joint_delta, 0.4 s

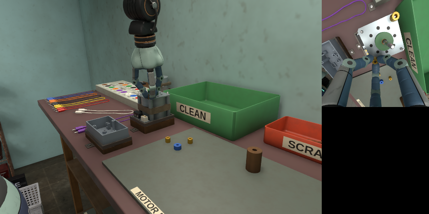R joints -14 22 111 6 33 62, 461 142 122, 11 12 -99, 60 -80 -3, 8, tips 0 -13 147, 10 7 146, -9 6 146. Torso joints 288. Base. Camera 93 -427 300, 55 77 -31, 80 -59 -5

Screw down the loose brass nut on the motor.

R509486532551452445506t500496500i503503500m497502500
